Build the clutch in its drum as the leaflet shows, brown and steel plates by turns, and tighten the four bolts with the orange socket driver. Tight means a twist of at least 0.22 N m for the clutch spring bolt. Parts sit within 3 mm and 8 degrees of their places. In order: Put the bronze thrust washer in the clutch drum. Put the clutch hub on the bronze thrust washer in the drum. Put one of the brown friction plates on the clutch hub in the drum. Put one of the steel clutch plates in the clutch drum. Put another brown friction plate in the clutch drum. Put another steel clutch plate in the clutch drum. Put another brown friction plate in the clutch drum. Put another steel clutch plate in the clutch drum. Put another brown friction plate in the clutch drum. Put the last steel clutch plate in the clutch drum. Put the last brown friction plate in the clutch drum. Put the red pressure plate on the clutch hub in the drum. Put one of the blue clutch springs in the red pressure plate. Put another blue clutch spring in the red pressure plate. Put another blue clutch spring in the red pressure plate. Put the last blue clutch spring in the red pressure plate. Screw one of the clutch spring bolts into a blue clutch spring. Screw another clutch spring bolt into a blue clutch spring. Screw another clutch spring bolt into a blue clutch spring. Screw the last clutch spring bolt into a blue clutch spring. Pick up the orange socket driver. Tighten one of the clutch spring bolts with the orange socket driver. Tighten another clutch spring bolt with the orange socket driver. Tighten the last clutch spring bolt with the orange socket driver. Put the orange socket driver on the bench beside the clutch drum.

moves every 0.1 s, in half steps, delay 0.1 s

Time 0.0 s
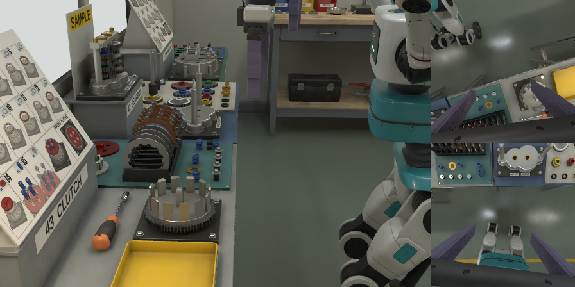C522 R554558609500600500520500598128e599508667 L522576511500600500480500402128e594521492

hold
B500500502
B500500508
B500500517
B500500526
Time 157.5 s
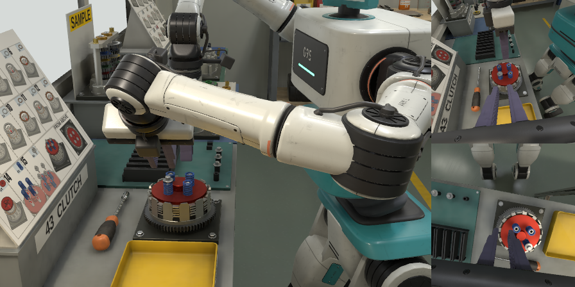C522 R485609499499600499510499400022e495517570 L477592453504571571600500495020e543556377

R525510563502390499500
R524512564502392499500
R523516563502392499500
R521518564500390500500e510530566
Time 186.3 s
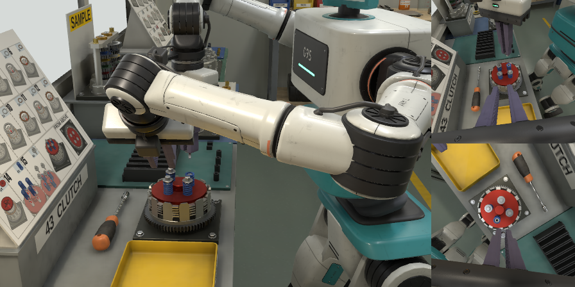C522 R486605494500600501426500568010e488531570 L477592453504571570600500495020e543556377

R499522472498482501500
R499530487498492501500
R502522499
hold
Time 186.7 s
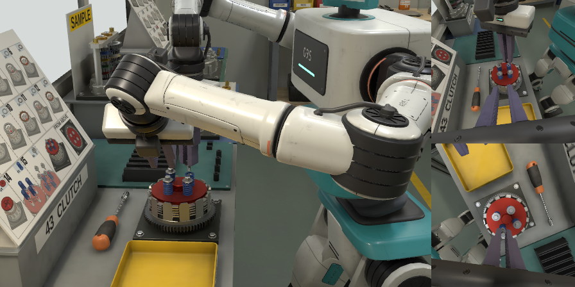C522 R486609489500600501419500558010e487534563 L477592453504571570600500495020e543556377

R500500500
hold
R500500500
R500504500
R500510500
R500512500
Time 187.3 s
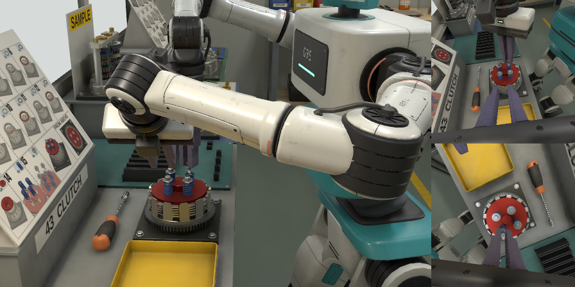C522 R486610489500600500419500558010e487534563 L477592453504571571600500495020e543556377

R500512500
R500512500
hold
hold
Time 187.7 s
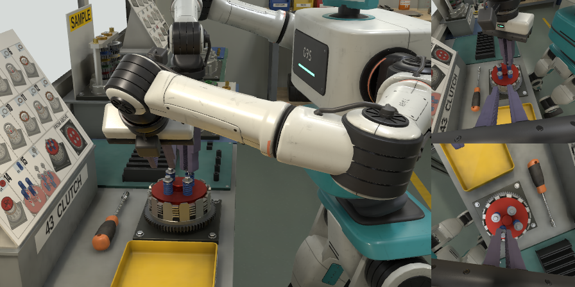C522 R486613489500600500419500558010e486536563 L477592453504571571600500495020e543556377

R500500500
hold
R500500500500502500500
R500502500500538500500
R500502500500584500500e506482498
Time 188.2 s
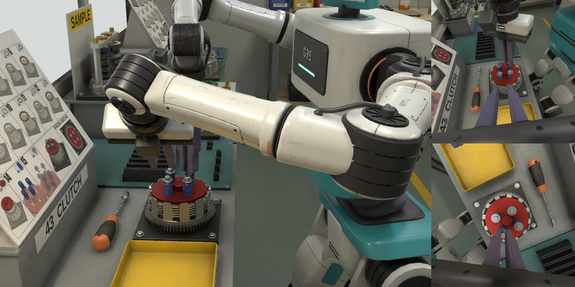C522 R486613489500600500419500559010e486536563 L477592453504571571600500495020e543556377

R500502500500608500500
R500502500500612500500
R500502500500612500500e509478498
R500502500500612500500
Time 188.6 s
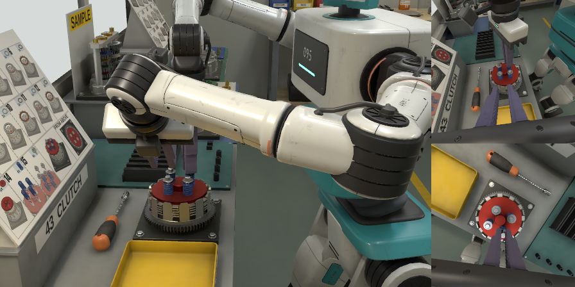C522 R486613489500600501479499598010e488532562 L477592453504571571600500495020e543556377

R500502500500614500500
R500502500498614501500e512474495
R500502500498612501500
R500502500500612500500e516470491
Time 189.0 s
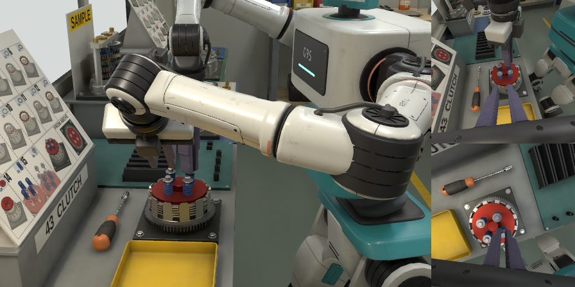C522 R486613489500600500561500579010e490526562 L477592453504571571600500495020e543556377

R500502500500612500500
R500502500500612500500
R500502500500614500500e519468486
R500502500500614500500
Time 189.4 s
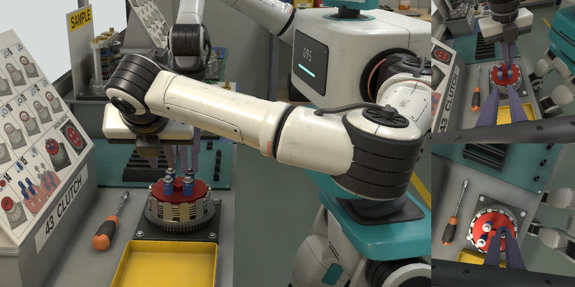C522 R486613489500600500600500506010e493520560 L477592453504571571600500495020e543556377

R500502500500612500500
R500502500500612500500e526468478
R500502500500612500500
R500502500500612500500
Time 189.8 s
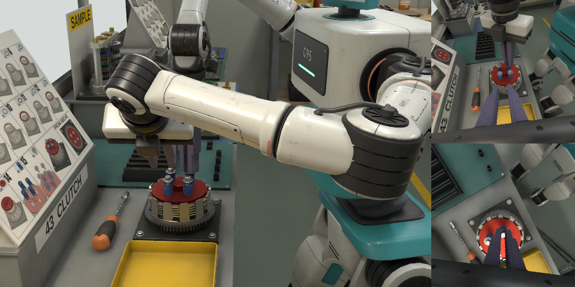C522 R486613489500600500569500428010e498513556 L477592453504571570600500495020e543556377

R500502500500612500500
R500502500501612502500
R500502500503612500500e539470463
R500502500502612499500
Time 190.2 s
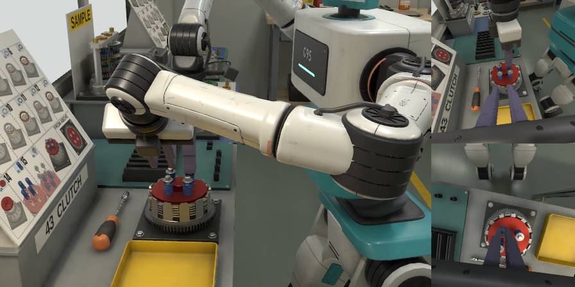C522 R486613489500600500490499400010e505506551 L477592453504571570600500495020e543556377

R499502498500614500500e515490484
R499502498500612500500e502500496
R499502498500594500500e499502498
R500502500500570500500
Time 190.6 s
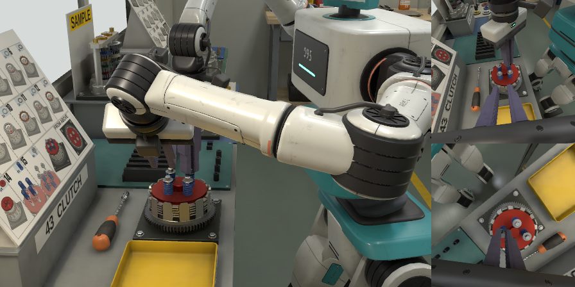C522 R486613489500600500418500442010e509503546 L477592453504571570600500495020e543556377

R500502500500546500500
R500502500500528500510
R499502498500514500509
hold
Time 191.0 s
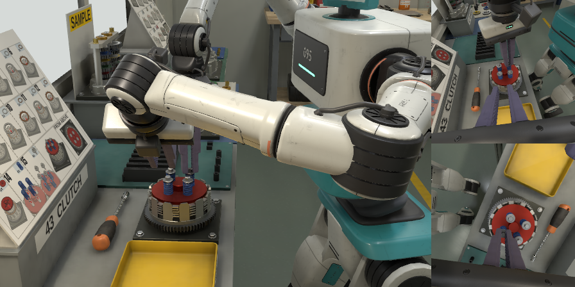C522 R486614489500600500402500479010e511502545 L477592453504571571600500495020e543556377

hold
R500500500500496500500
R500488500500462500500
R500472500500420500527 L500500500499498498500
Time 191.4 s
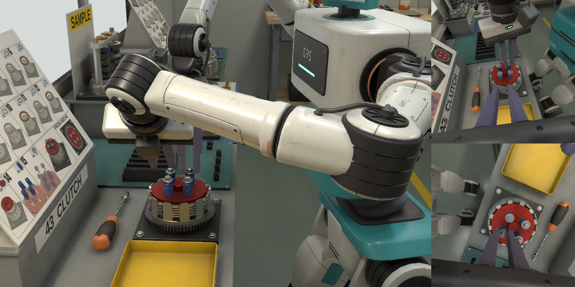C522 R486614489500600500402500480019e511502545 L477592453504571571600500495020e543556377

R497464505500400500500 L494504508495488491500
R496462511500394500500 L488506516487472479500
R496462522500394500500 L484508522483450462500e484470512
R493462532500394500500 L483512526484430448500e479462516
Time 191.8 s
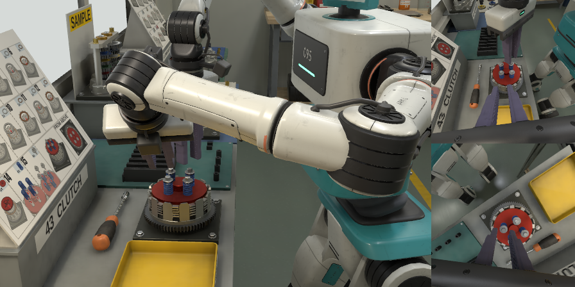C522 R486606490500600500438500422038e506504554 L476593455502574567600492506020e542555378

R492462539500394500500 L480512528483420444500e473464521
R491464545500394500500 L477512531480414446500
R489468549500394500500 L475514532481410450500
R489470549500394500500 L475512532482408455500
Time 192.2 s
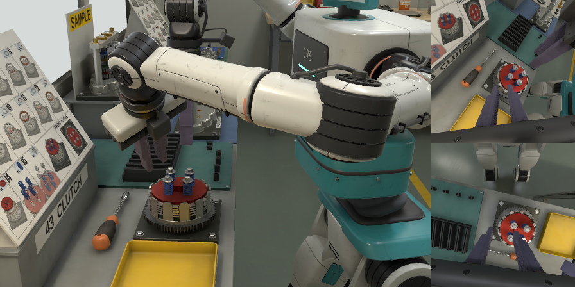C522 R484598498500600500514500401046e502508568 L471596461498583556569461561020e536546383

R489470549503394500500e492522558 L477512531485406458500
R489470549503394500500e496520554 L475514532486404462500
R489470549500394500500e496524554 L475514532487402466500e468444552
R488472550500394500500e498526552 L475512532488400471500
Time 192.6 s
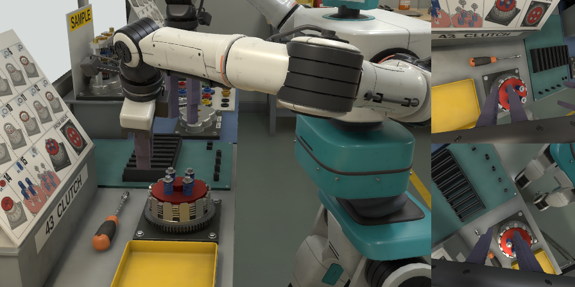C522 R482591509499600500582500442046e500513582 L466599468492591541499459591020e528537391

R488472550502394499500e499526548 L475512532489400475500
R489470549502394499500e501526544 L475512529490398479500
R491472548502394499500e503524540 L475514529493396485500
R491472548501394502500e503524537 L475516532494398490500
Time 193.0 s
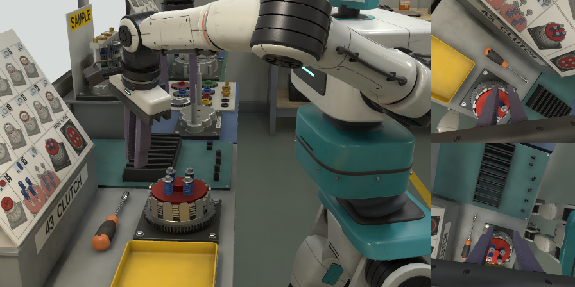C522 R479585520500600499598500519046e500519593 L461602475486596523428474565020e522525406

R490474546501394502500e503522534 L475518532492416497500
R490474543502392499500e504520529 L474520531490438504500
R492478536502392499500e501520520 L473542526488464505500
R494482529500396500500e500518516 L472566519488488505500
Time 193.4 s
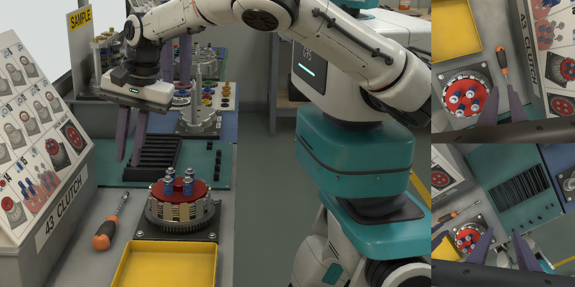C522 R477579531500600499553500585046e501524601 L455606482479598506403479511020e517518425

R494486524500432500500 L477568510491498502500
R494488521503474500500 L486552502
R498492513 L494530500
hold
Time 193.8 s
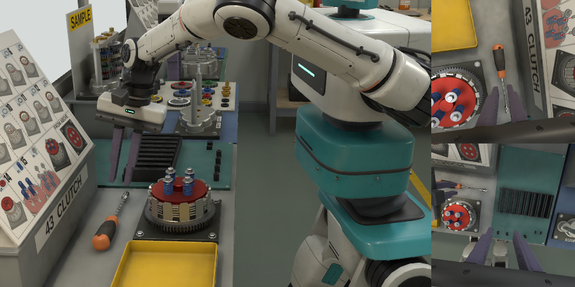C522 R476575536500600500505500600046e502527604 L450619485478598498403478506020e511523434

hold
hold
R500500500
R500500500498500501500 L500500500
R498490501491498502500 L497516503
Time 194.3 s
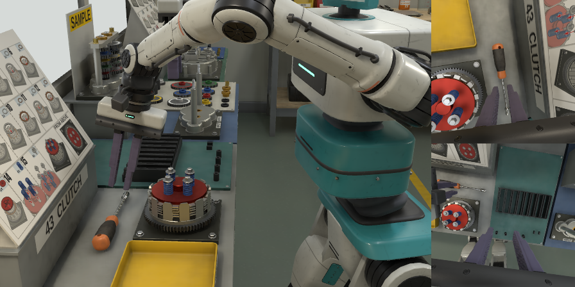C522 R476575537500600500505500600046e502527604 L450620485478597498403478506020e511524434

R497478503483496502500 L493534504
R495468504476494503500 L490550506
R494462505469492503500 L488560508
R494460505467492505500 L490556506
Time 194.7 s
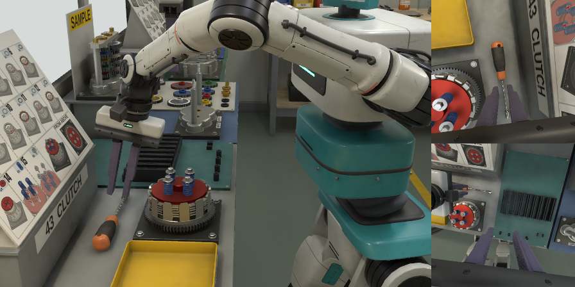C522 R475570537499599489502511599046e505529610 L449627485478597498403478506020e509528436

R492460507467492505500 L490546504
R493460504466492503500 L492536499
R491462502464492505500 L493530498501500502480
R491462502464492505500 L494518500
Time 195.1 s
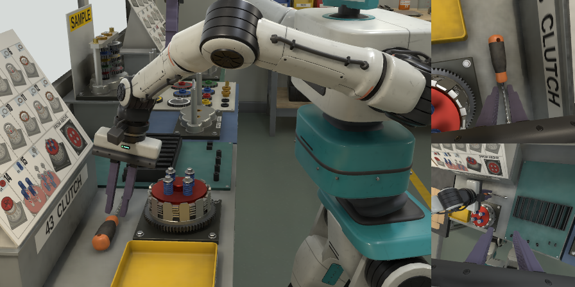C522 R474561539497593463495536593046e511535619 L447637486478597498403478506020e506535439

R493462504466492503500 L500504500
R493464504467492505500 L507480499
R494468502470492505500 L517456498
R494474502477494504500 L524432500
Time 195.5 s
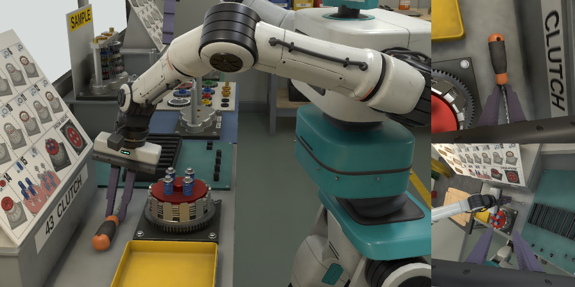C522 R472553539496580440488559580046e516541626 L447638486477597499403477506007e506535438

R496482501483496502500 L530414501499502498500
R497490500490498501500e512500508 L530406498496516498500
Re505498503 L531404499493536498500
L532408507493564495500
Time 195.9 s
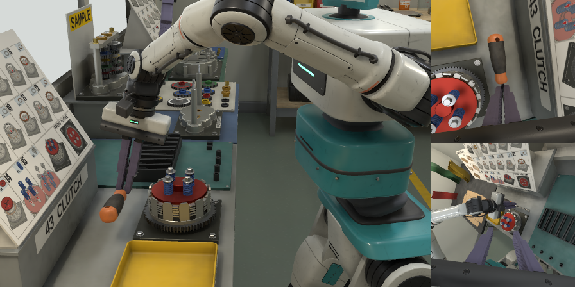C522 R471549540497571430484569570046e519543629 L452621486477597499403477512006e511523434

L532414515498590491500
L527430522503604492500
L524446524510608494500
L518460527516608500500
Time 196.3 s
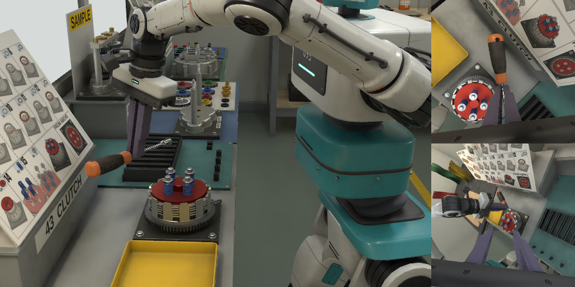C522 R471549540497571429484569570046e519543629 L459602489484598510428481567006e515521424

L516468528520606504500
L516472528523606512500
L515474527527604516500
L515476527530602522500e490546485
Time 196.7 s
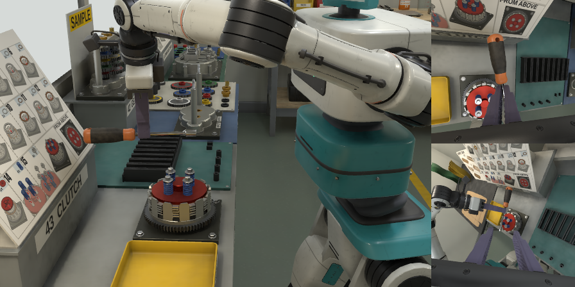C522 R471549540497571430484569570046e519543629 L463594495498595532499468595006e513531416

L515478529534600526500
L514476528539596532500
R500500497 L512476526541594536500
R500514484 L514478525542590543500
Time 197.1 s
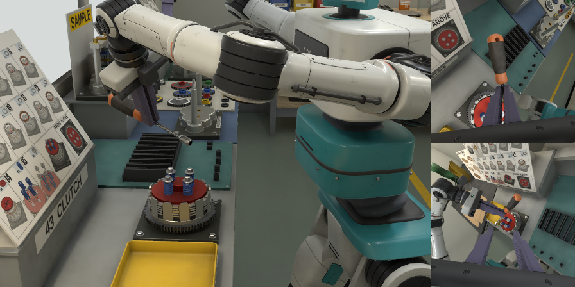C522 R471549540497571430484569570046e519543629 L467589501512585551569456557006e511542413

R499532469 L514480525543586547500
R500538463 L511482519538568541500
R499532469 L507488515528546529500
R500520482 L505494509517524517500
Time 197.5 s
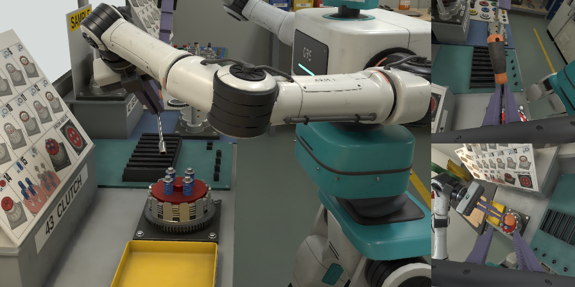C522 R471554534497571430484569570046e518545628 L469584506524572565597476492006e509553414

hold
L500498500501502502500
R500500500
hold
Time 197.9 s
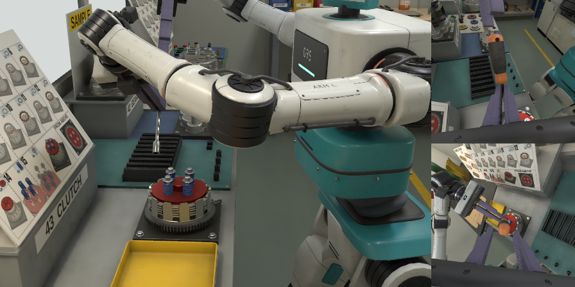C522 R471557532497571430484569570046e517545628 L470584507526569568597484479006e508556414

R500500497
R501514486
R499530469
R499542459
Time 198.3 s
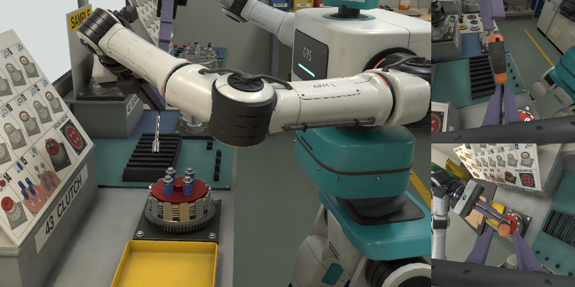C522 R471559529497571430484569570046e517545628 L470583507526569568597484479006e508556414

R499546456e486502491
R500544457e486502491 L500500500
R500538460e485504489
R500532466e488500489
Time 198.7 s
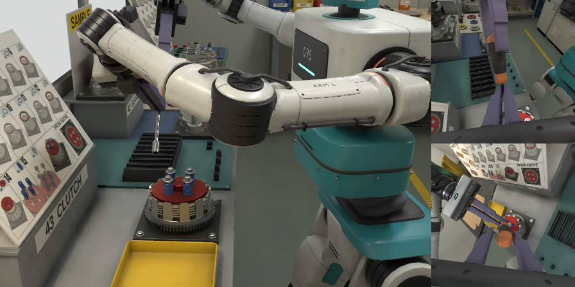C522 R470569520497571430484569570046e513546625 L470584507526569568597484479006e508556414

R499528472e489500491
R500516484e493504495
hold
R500500500
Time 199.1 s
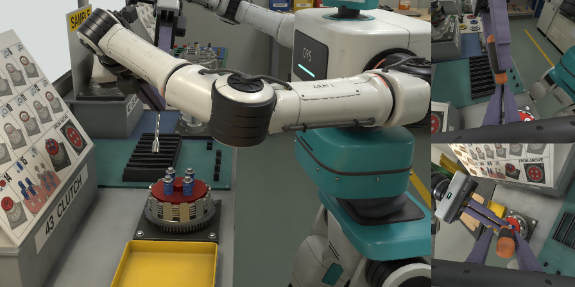C522 R470574515497571430484569570046e511547623 L470584507526569568597484479006e508556414

R500500500500500500460
R500500500500500500460
R500500500500500500460
hold
R502498499500500500470
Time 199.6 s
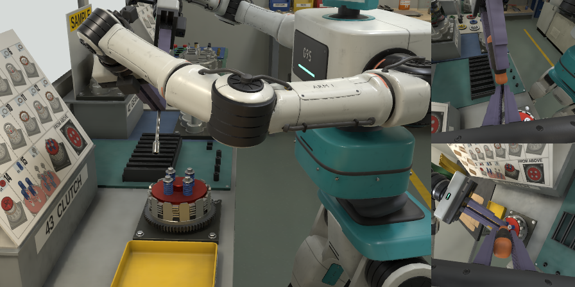C522 R470574515497571430484569571030e511547623 L470583507526569568596484479006e508556414

hold
L498502501499498498514
hold
hold
hold
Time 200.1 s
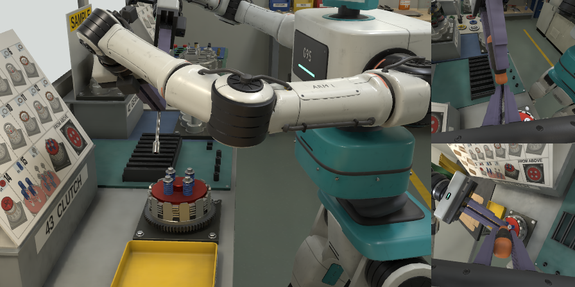C522 R470574515497571430484569571030e511547623 L470583507526569568596484479006e508556414

L500500500
L500500500498500501500
L500498497
L495484485
